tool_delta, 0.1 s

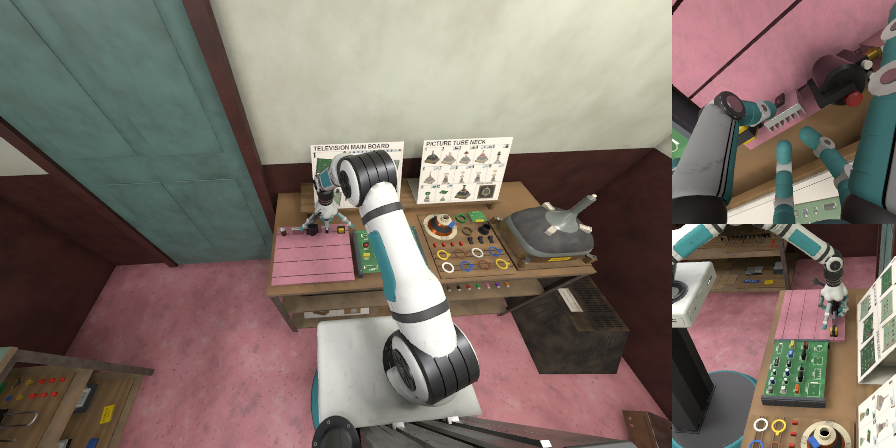R -41 827 638, 0 100 0, -7 0 100, 36, tips 0 -26 146, 113 -37 129, 15 21 147, -15 21 146, -112 -37 129. Base. Camera 909, 0 79 61, 100 0 0

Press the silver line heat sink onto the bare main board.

R501500507500500500501t500500500i499501500m500500500r500500500l500500500 B500500500
